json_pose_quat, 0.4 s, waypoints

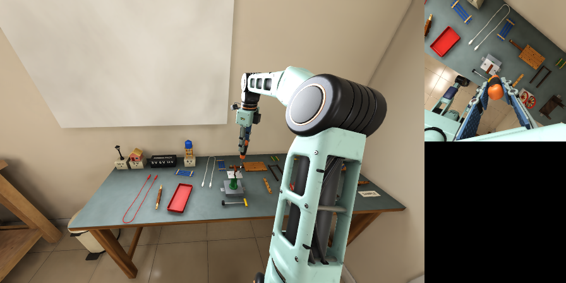R 539 -132 304, 1 -1 -100, 68 -73 2, 32. Base. Camera 9 119 666, 84 -16 -51, -18 -98 0
{"arm": {"position": [0.539, -0.132, 0.304], "rotation": [0.007, 0.931, 0.365, 0.005], "gripper": 0.032}, "base": [0.000, 0.000, 0.000]}

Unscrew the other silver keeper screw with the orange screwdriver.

{"arm": {"position": [0.538, -0.133, 0.304], "rotation": [0.003, 0.996, -0.090, 0.003], "gripper": 0.000}}
